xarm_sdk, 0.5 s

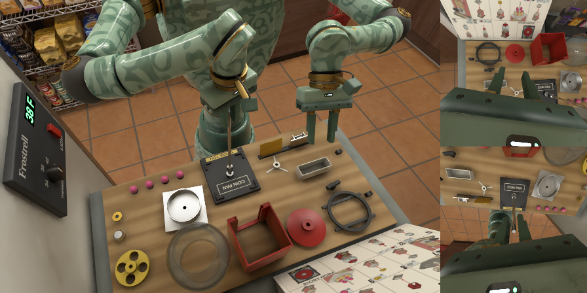R 422 -127 310, 0 0 -100, 31 -95 0, 17. L 517 67 262, 55 -15 -82, -26 -97 0, 36. Base. Camera 788 -261 792, -53 15 -84, 34 94 -4
right.set_servo_cartesian([421.9, -127.4, 310.0, -179.7, 0.2, 17.8])
right.set_gripper_position(134)
left.set_servo_cartesian([517.0, 67.3, 261.8, 179.7, -34.9, -14.7])
left.set_gripper_position(279)
base.move(0.0, 0.0, 0.0)

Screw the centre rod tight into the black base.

right.set_servo_cartesian([421.2, -127.5, 310.0, -179.7, 0.2, 28.6])
left.set_servo_cartesian([516.9, 67.3, 261.9, 179.7, -34.9, -14.7])
base.move(0.1, -0.1, 0.0)
